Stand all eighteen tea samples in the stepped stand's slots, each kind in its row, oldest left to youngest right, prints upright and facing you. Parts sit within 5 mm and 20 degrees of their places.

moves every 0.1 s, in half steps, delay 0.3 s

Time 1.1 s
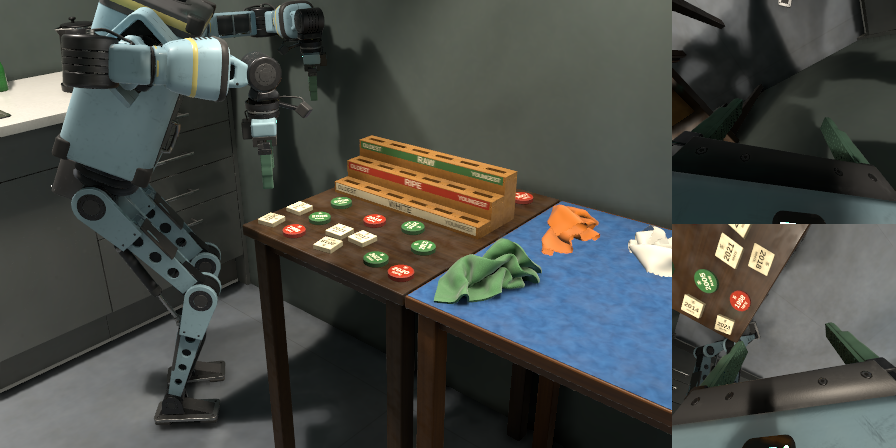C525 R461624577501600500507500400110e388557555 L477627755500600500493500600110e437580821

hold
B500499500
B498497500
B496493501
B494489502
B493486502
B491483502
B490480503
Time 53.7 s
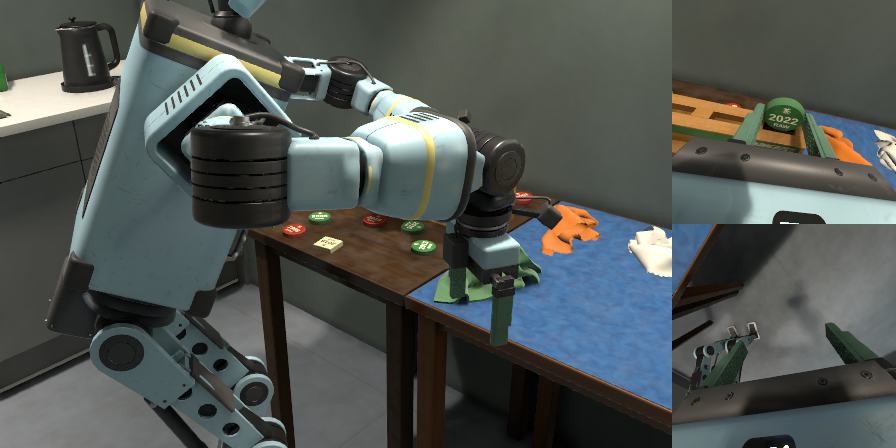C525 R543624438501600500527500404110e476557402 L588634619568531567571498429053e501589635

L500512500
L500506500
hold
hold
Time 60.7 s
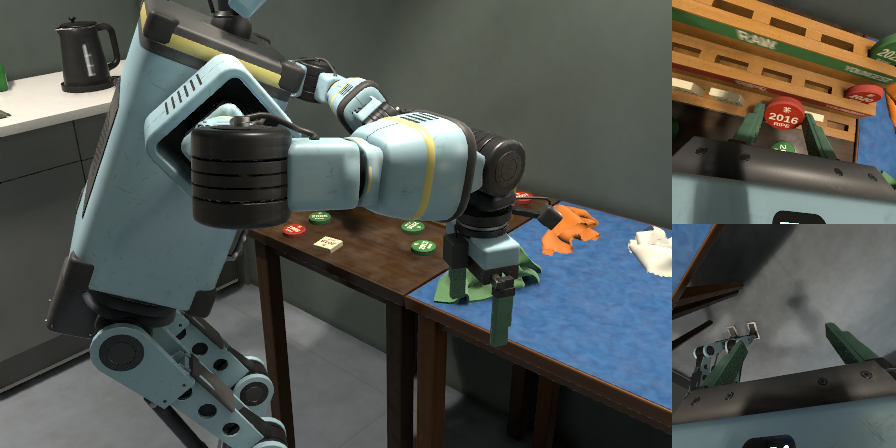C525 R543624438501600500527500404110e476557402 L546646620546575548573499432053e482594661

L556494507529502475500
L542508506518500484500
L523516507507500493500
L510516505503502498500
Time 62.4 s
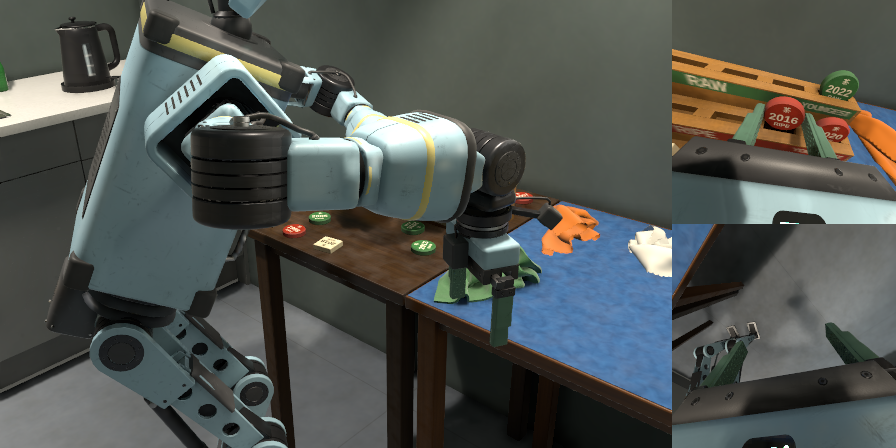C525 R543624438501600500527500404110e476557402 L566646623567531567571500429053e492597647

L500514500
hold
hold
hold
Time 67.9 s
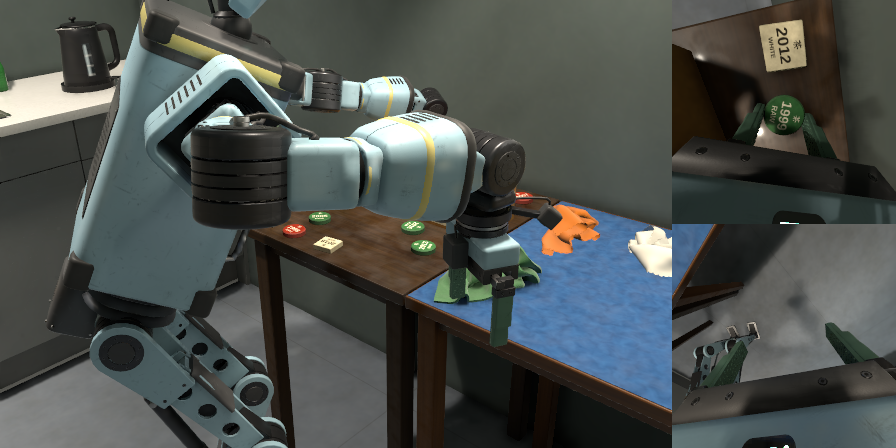C525 R543624438501600500527500404110e476557402 L553671693491597525594500533053e487599653

hold
L500482500
L499462498
L498438497e475470539
L495418492e473462543
L488400477
L481392460
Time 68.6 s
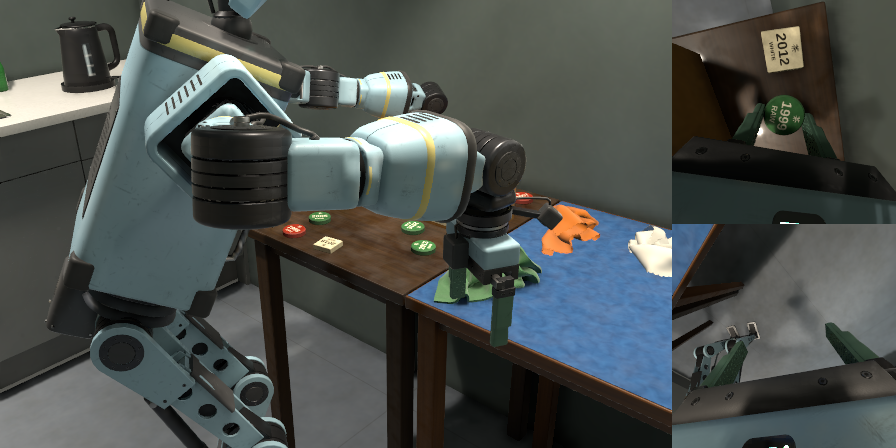C525 R543624438501600500527500404110e476557402 L553665693491596525594500533053e486598656

L473396439
L466406420
L459424405499494498500
L454442394497488495500e470480524
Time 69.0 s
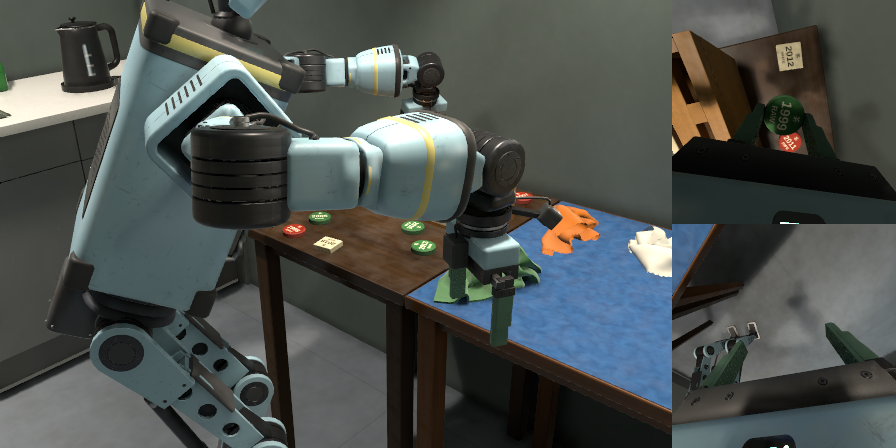C525 R543624438501600500527500404110e476557402 L550644687492596525594499533053e478590666

L451462386494478494500e475466521
L450476380493470493500e484458515
L449494378490464492500e491472508
L449508378488458496500e501480502
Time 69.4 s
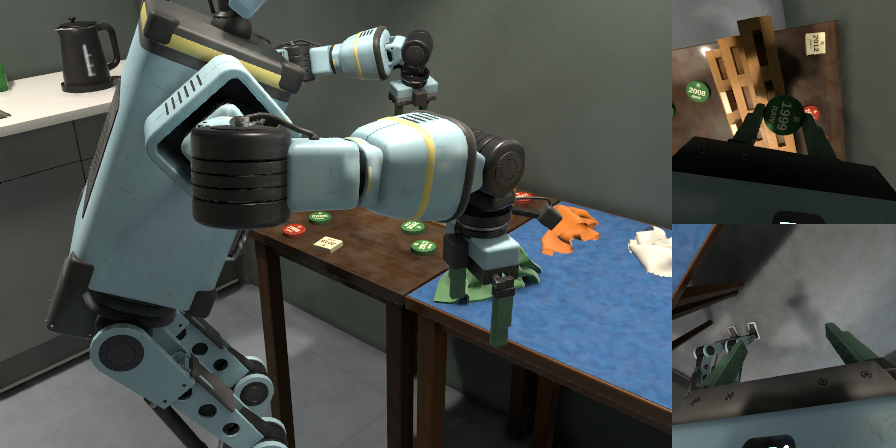C525 R543624438501600500527500404110e476557402 L541629666494597524592496538053e470586672

L448524381488456500500
L449538386493454504500
L451556394495456508500
L457574402499458510500
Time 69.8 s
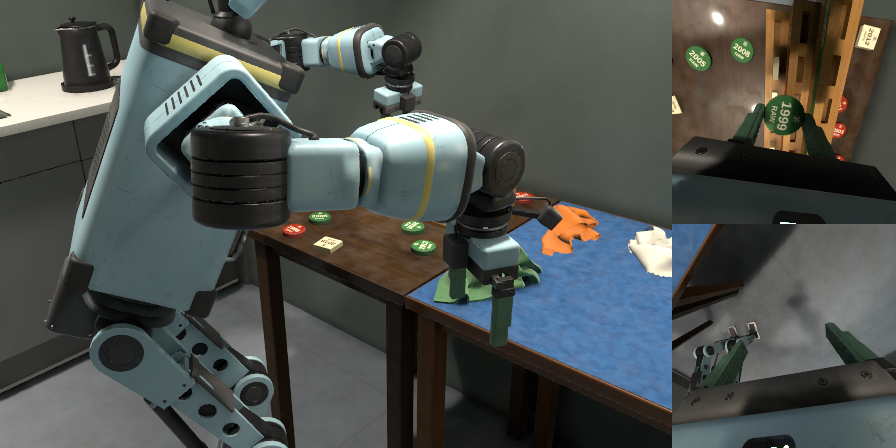C525 R543624438501600500527500404110e476557402 L529628641493598516578495562053e468579675

L462592418502464511500
L469604437504470510500e525554468
L479600459503480508500e514548474
L489586479502488503500e507540481
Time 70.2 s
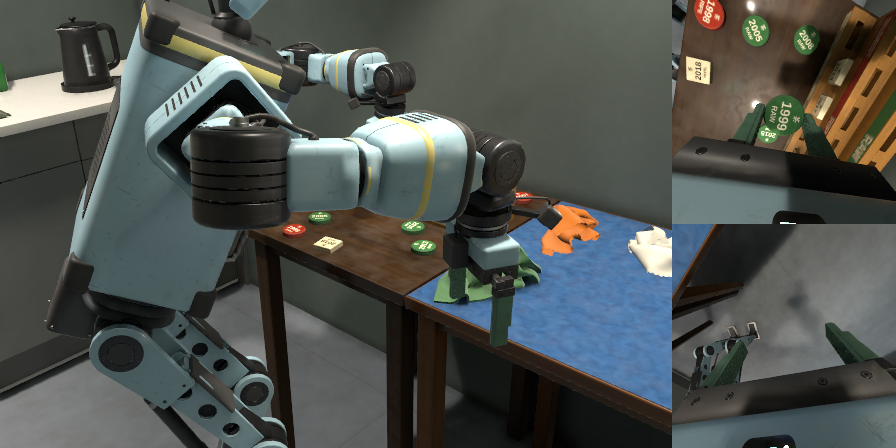C525 R543624438501600500527500404110e476558402 L519641619483598512555499584053e474586670

L495564492501494502500
L497544499
L500526500500498500500
L500514500
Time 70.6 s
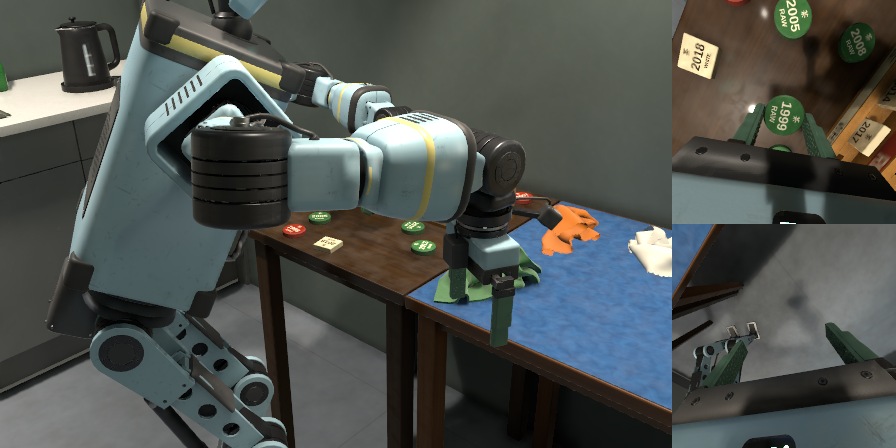C525 R543624438501600500527500404110e476557402 L515661611477597511543500590053e478597664

hold
L500502500
hold
hold
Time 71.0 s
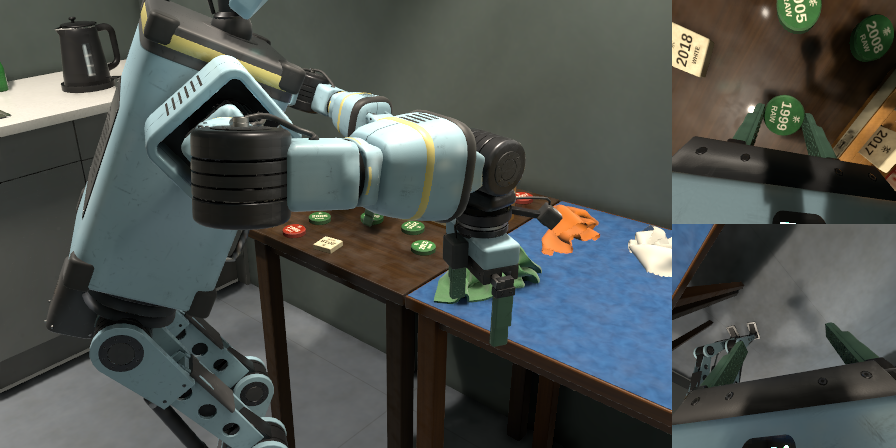C525 R543624438501600500527500404110e476557402 L514666611476597511542500591053e478600663

hold
L500508500
L503518501
L503520501
L502514499
L500508500
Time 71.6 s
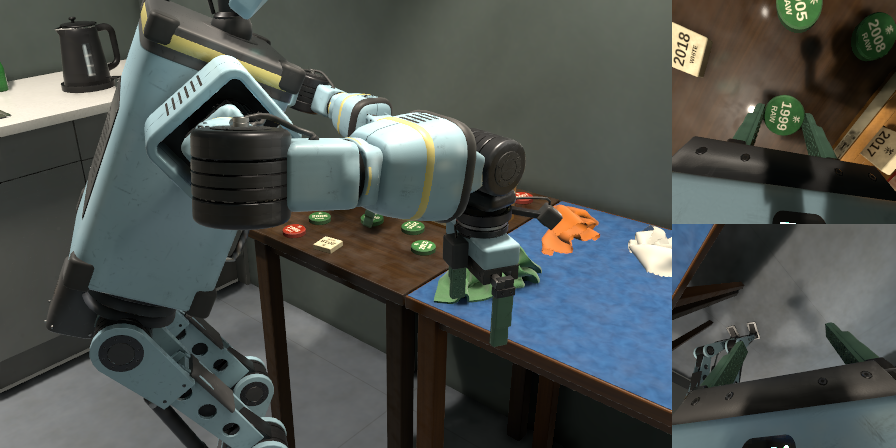C525 R543624438501600500527500404110e476557402 L514668611476597511542500591053e477601663

L500504500
hold
hold
L500502500500502500510
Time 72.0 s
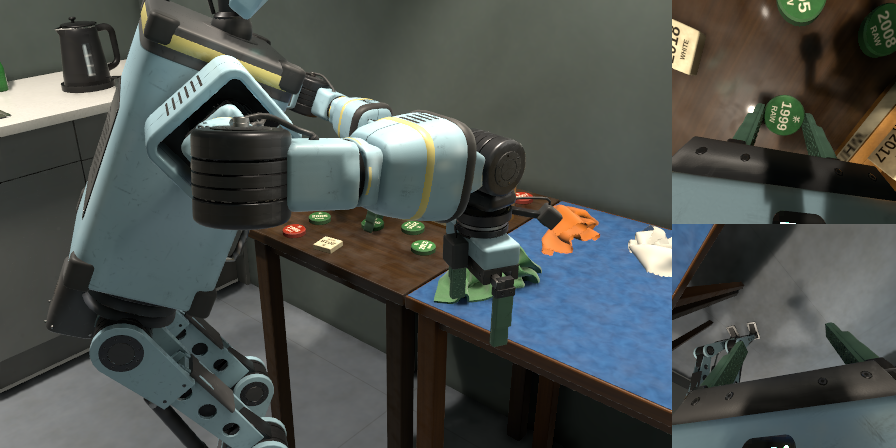C525 R543624438501600500527500404110e476557402 L515670611476597511542500591053e478602662

L500502500500502500509
hold
hold
hold
hold
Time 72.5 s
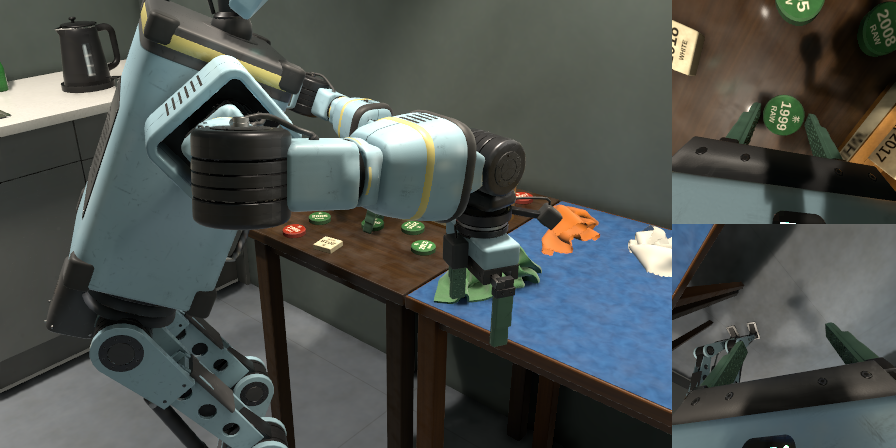C525 R543624438501600500527500404110e476557402 L515670611476596511543500590062e478602662

L500488500
L501472497
L510456486497498495500
L522452472494498487506
L540458451488498474500
L554472435485498465500e512490492
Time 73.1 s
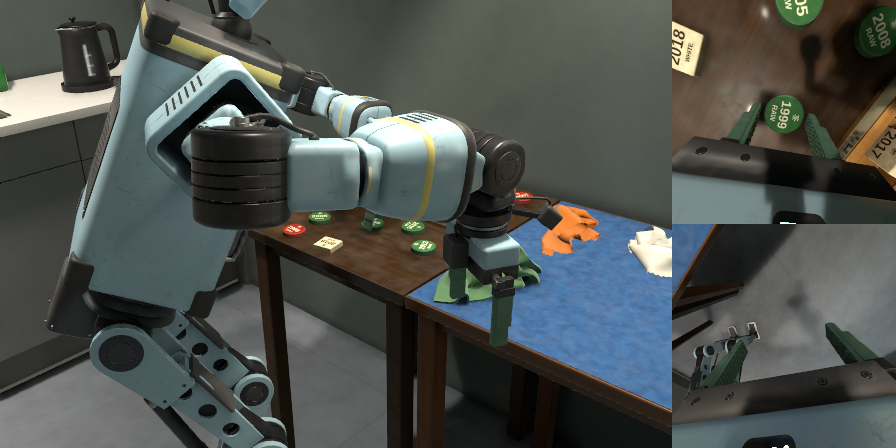C525 R543624438501600500527500404110e476557402 L515668611476597511543500590062e478601663

L557482433482498457500e507500493
L557488433480498454500
L556494431480498454500
L556496431481498455500
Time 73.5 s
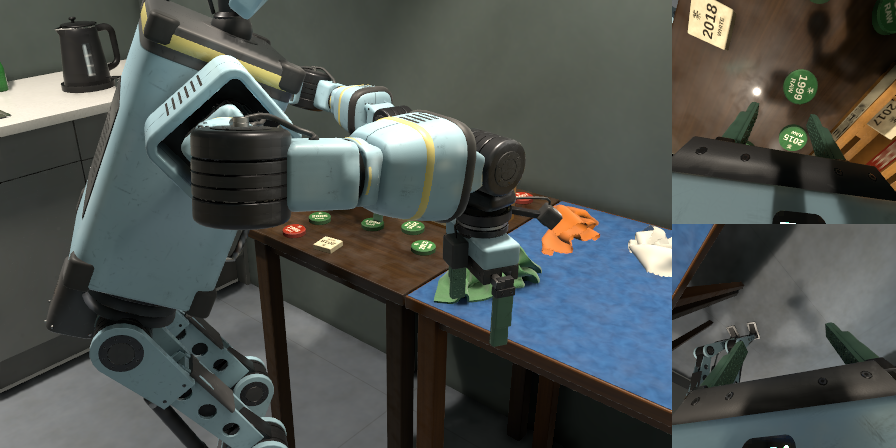C525 R543624438501600500527500404110e476557402 L522659601493600503541500591068e480599662

L550506437485498465500
L541514448488500474500
L526520467493500485500
L514524484497500492500
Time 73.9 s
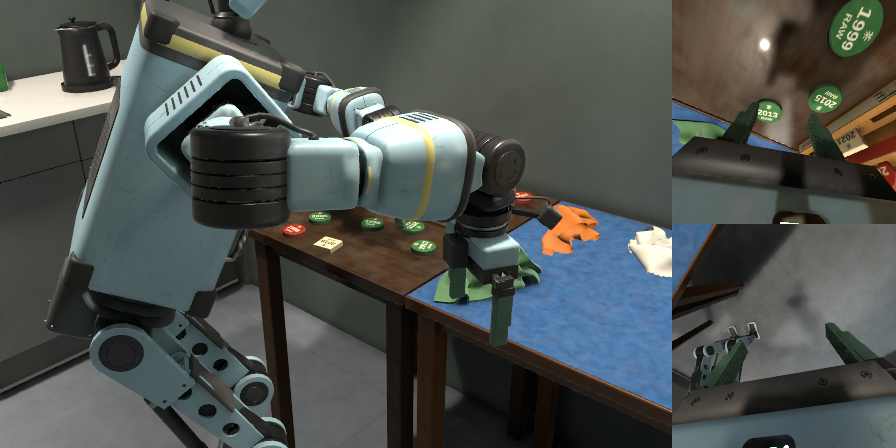C525 R543624438501600500527500404110e476557402 L534657586526596489540500592068e481603659

L506518494
L502510499
L502504499
L500502500
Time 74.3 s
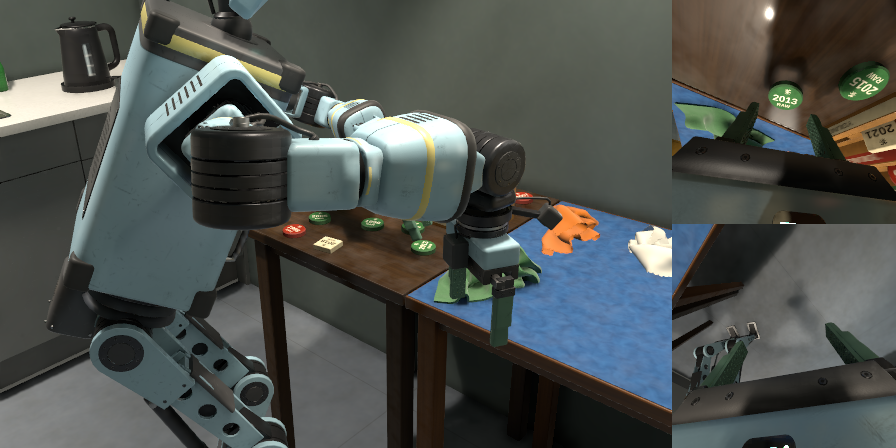C525 R543624438501600500527500404110e476557402 L541661578538591483540500592068e482608655

hold
hold
hold
L503512501498498501500
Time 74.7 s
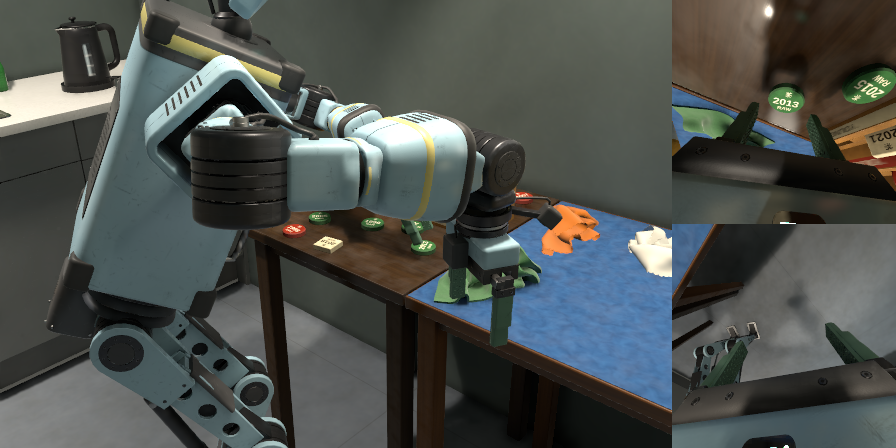C525 R543624438501600500527500404110e476557402 L541662578538591483540500592068e482609655

L503526501e496506498
L502530499e496508498
L500526500e496508498
L497520499
L500512500
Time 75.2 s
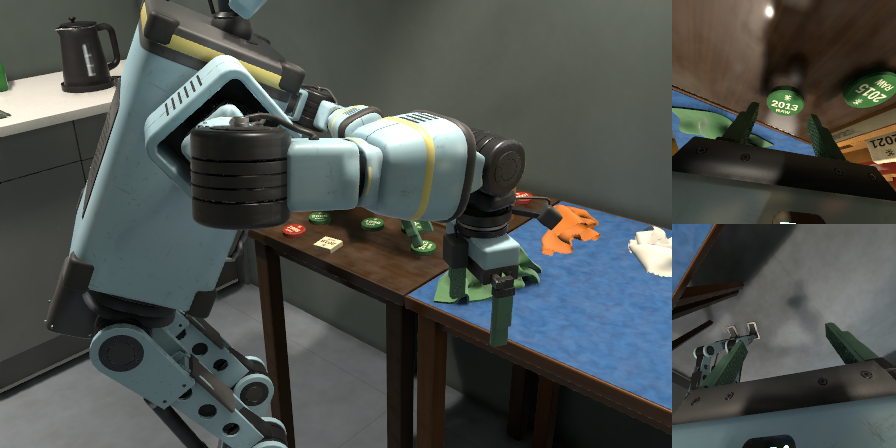C525 R543624438501600500527500404110e476557402 L541665578538591483539501592068e481610654

hold
hold
L500500500499500498474
hold
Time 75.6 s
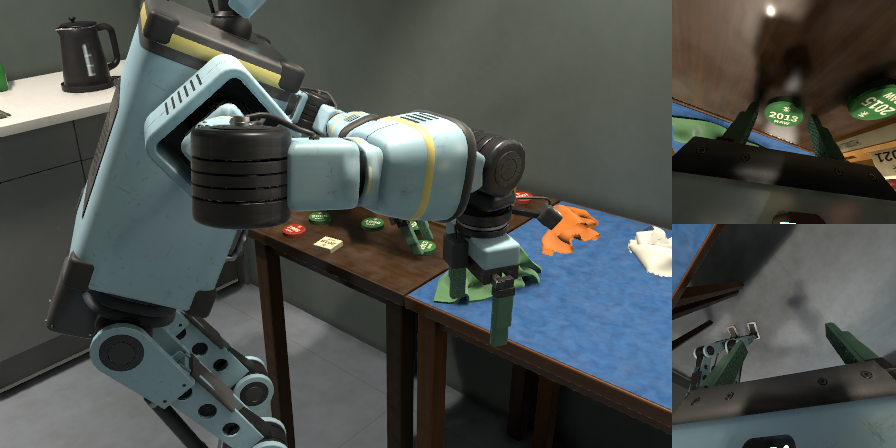C525 R543624438501600500527500404110e476557402 L541669578538591483539501592068e481611654

hold
hold
hold
hold
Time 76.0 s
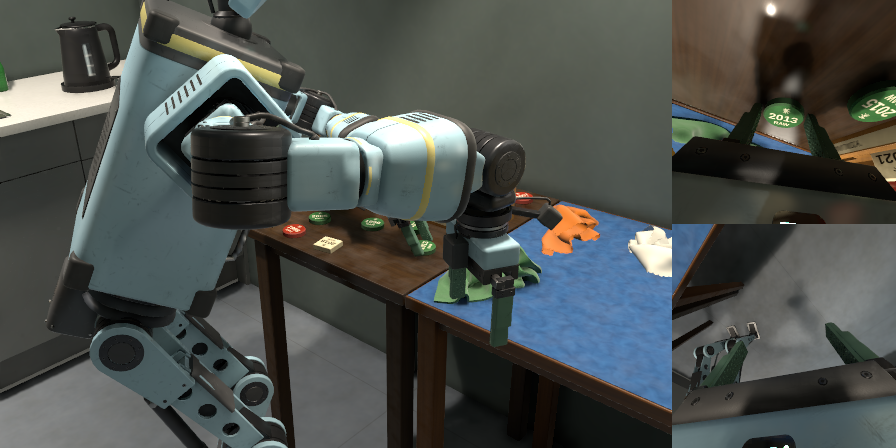C525 R543624438501600500527500404110e476557402 L541669578539591483539501592054e480611654

L500484500
L502468503501502502500
L505450518509508504500
L509440537519516504500
L512442552530526507500
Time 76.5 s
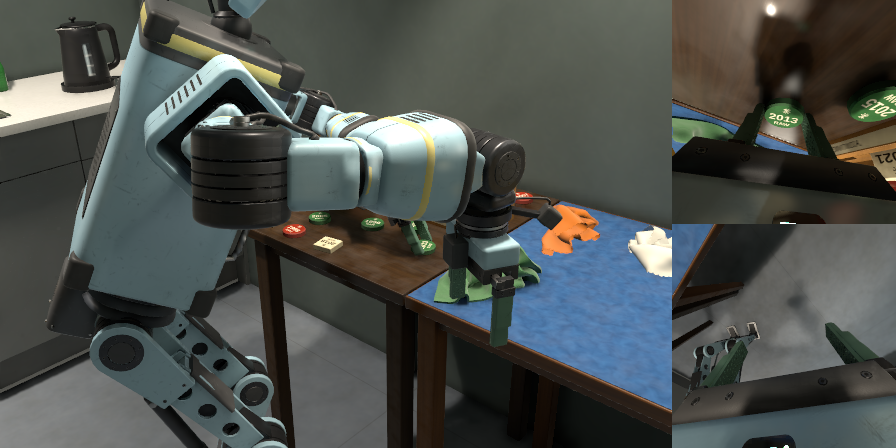C525 R543624438501600500527500404110e476557402 L541668578539591483539501592053e480611654

L513450561539534509500
L514460562544538510500
L511466559547538510500e526440493
L510470553549540509500e523444492
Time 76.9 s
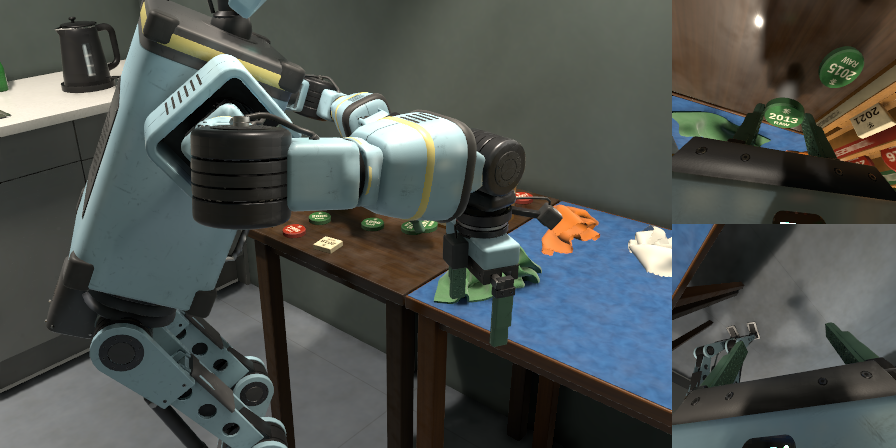C525 R543624438501600500527500404110e476557402 L543657585534593491550490586053e483602657

L511470550548540508500e521452489
L509474548546538509500e517458489
L512474549546538509500
L512474549547538510500
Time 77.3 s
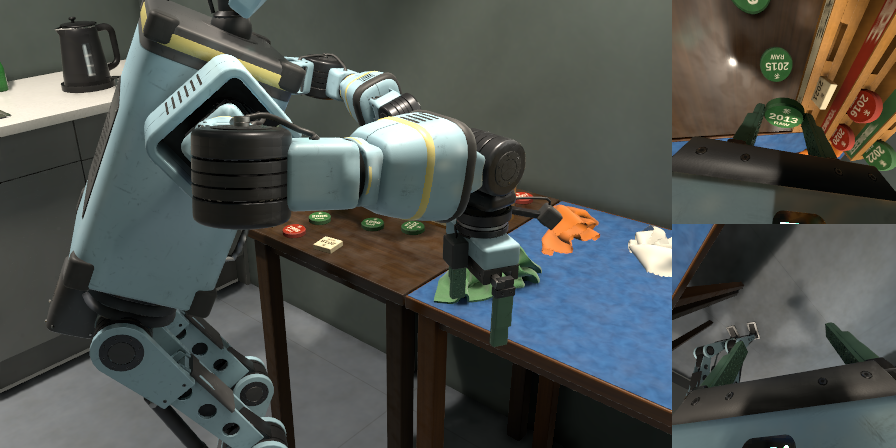C525 R543624438501600500527500404110e476557402 L546649598529595514573469561053e488589656

L513474546547538510500
L514474548546540509500
L514474548546540509500
L514474548546538509500
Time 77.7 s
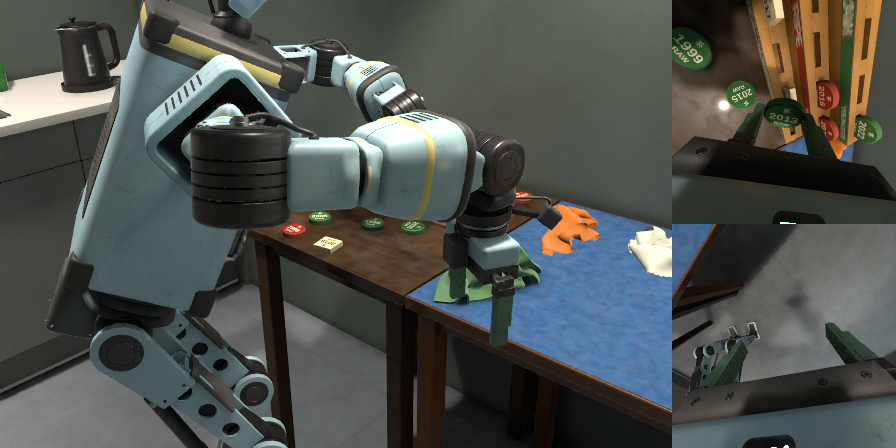C525 R543624438501600500527500404110e476557402 L548644609531588537588459524053e492581654

L516472547546538509500e498462501
L518472550548540508500e497460502
L519472552546540509500
L520474558546538509500
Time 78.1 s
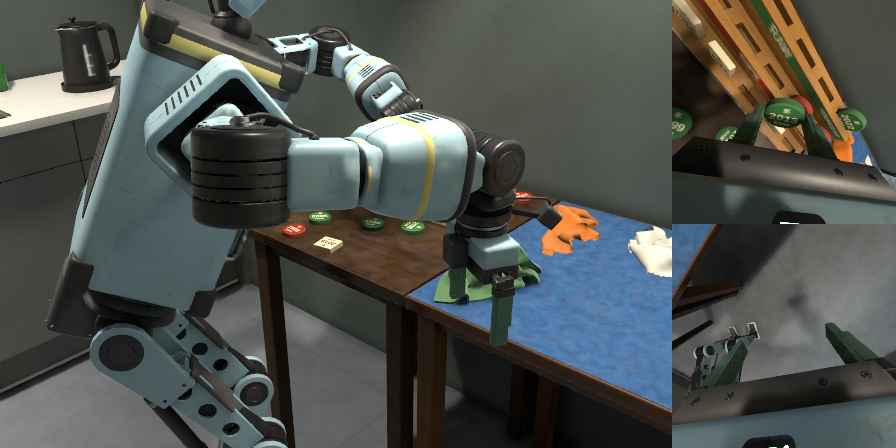C525 R543624438501600500527500404110e476557402 L551638619539574555592464483053e492574653

L524472563545536507500
L522484564538530507500
L521492560527524504500
L517504546515514502500e478512526
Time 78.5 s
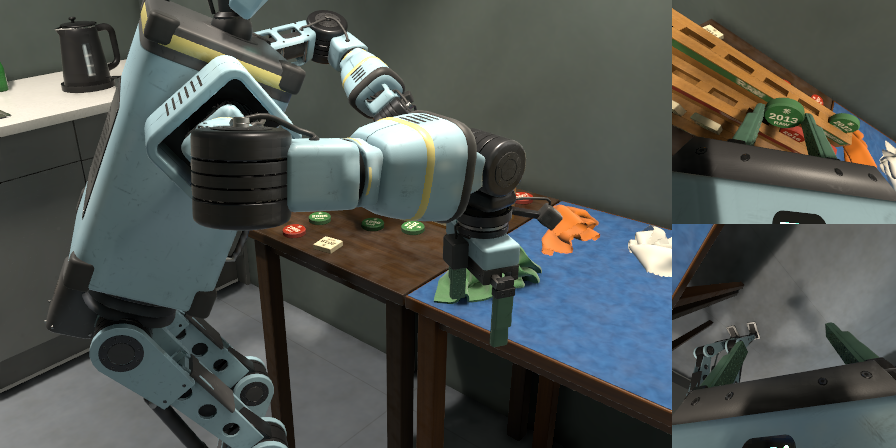C525 R543624438501600500527500404110e476557402 L556632631553555564583482447053e490566655

L511514529508506502500e487526517
L507518515e493526511
L504512507e495518508
hold
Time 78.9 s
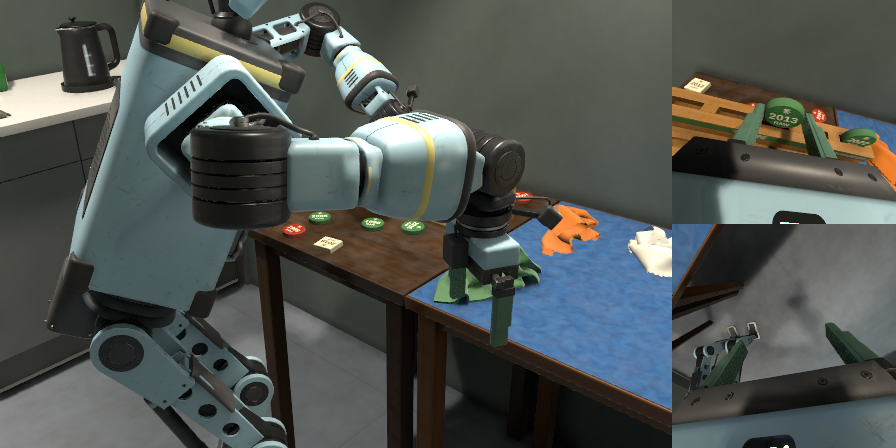C525 R543624438501600500527500404110e476557402 L560630643563544564572497431053e486564660

hold
hold
hold
hold
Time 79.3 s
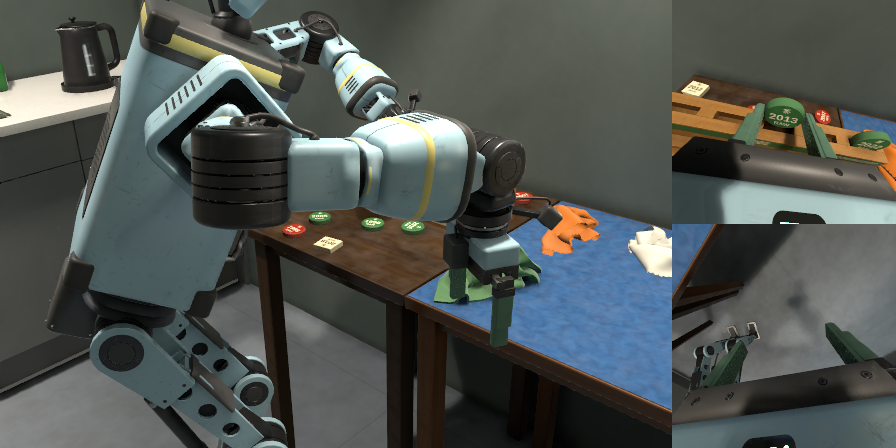C525 R543624438501600500527500404110e476557402 L561633645564543564571499430053e485568661

L499508498500502500500
L499514498
L500514500
L502510499
L502512499
L500514500
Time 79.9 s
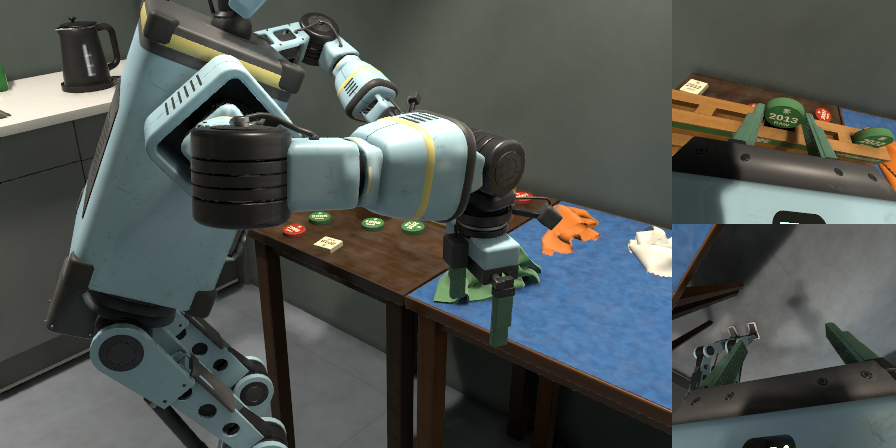C525 R543624438501600500527500404110e476557402 L561634645564543563571499429053e485569661

L500514500
L500512500
L500508500
hold
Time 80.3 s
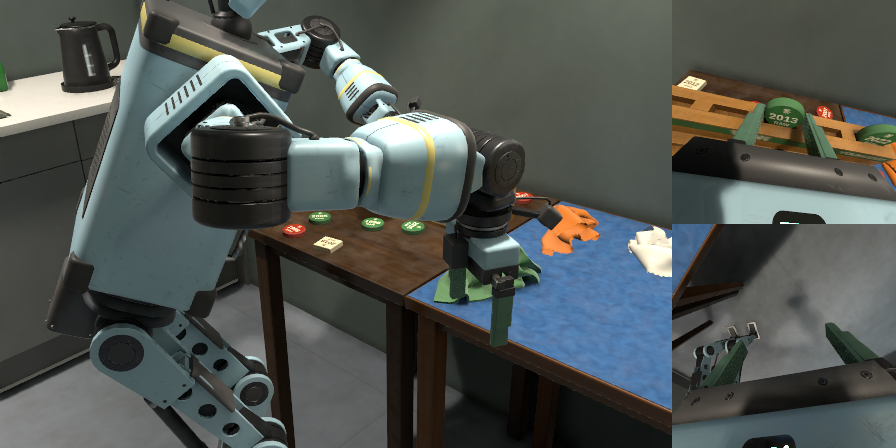C525 R543624438501600500527500404110e476557402 L561637645564543563571499429053e486571661

hold
hold
L498500501500500500510
L498500501500500500509
hold
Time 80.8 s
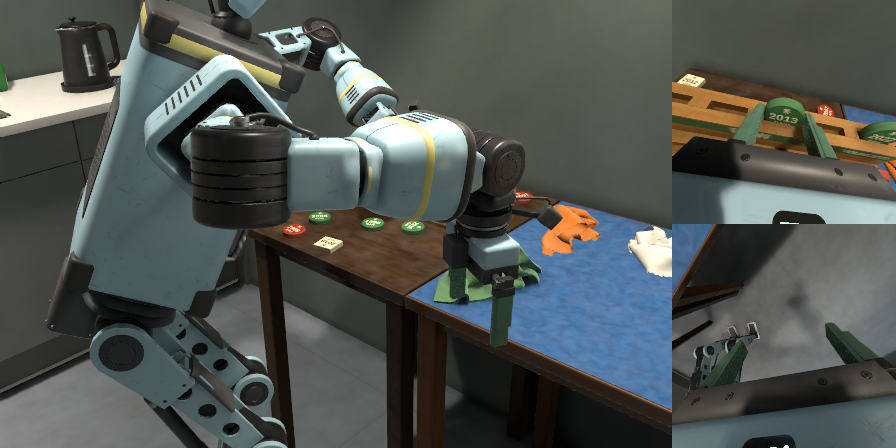C525 R543624438501600500527500404110e476557402 L562639645564543563571499429053e486572661

hold
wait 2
L493488493
L485476484
L466474469492498505500
